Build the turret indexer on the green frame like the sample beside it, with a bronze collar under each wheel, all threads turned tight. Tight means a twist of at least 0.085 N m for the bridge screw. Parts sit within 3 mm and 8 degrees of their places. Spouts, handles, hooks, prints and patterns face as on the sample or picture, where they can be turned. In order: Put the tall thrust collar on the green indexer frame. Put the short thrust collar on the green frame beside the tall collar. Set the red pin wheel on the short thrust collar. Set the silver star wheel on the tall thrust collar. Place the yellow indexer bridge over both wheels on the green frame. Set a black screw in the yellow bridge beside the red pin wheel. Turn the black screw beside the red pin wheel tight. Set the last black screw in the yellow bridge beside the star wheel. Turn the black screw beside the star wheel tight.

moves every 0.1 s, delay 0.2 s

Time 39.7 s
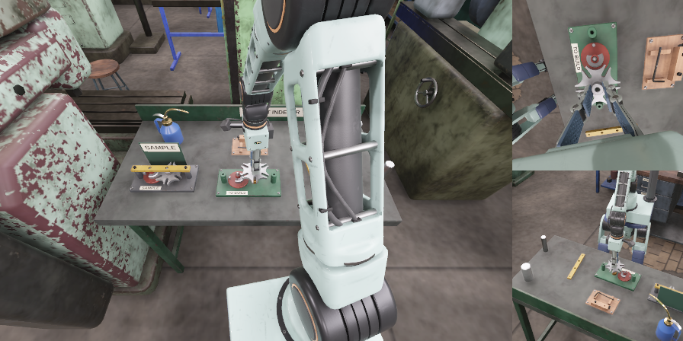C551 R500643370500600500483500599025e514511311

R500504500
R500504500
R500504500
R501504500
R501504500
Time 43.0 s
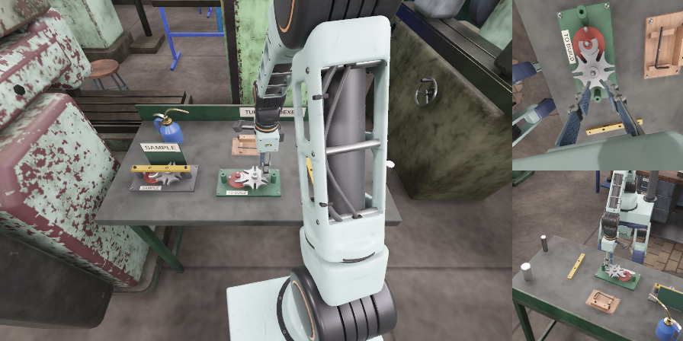C551 R512645373500600500499500600035e519511313

R540502507500544500500
R539503507500544500500
R538505506500543500500
R538506506500543500500e500509512
R539508506500541500500
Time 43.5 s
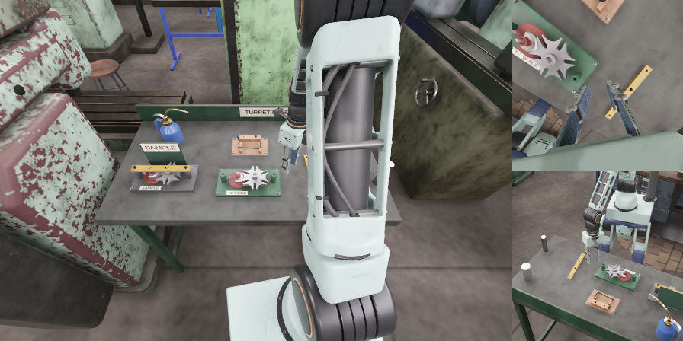C551 R533646376499600500572500570038e522513317

R538510506500537499500
R532513505500527499500
R520514504500514500500
R510512502
R504506500
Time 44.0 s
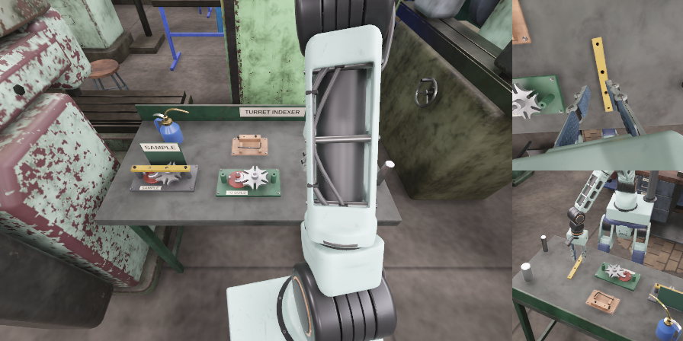C551 R552651379500600500599500513038e524519325

hold
hold
hold
R500505501
R500511500
